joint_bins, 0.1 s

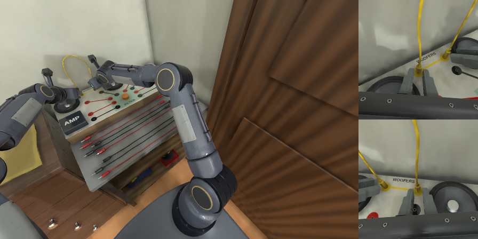R joints -3 52 17 59 -46 27 16, 779 -96 80, 75 21 -62, 27 -96 0, 17. L joints -8 58 12 49 -14 30 -20, 780 10 76, 67 -42 -61, -53 -85 0, 17. Torso joints 294. Base. Camera 34 -48 543, 50 -39 -77, -62 -79 0

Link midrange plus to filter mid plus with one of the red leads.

132 123 136 128 131 145 109 39 125 124 125 126 125 146 125 39 128 128 128 128
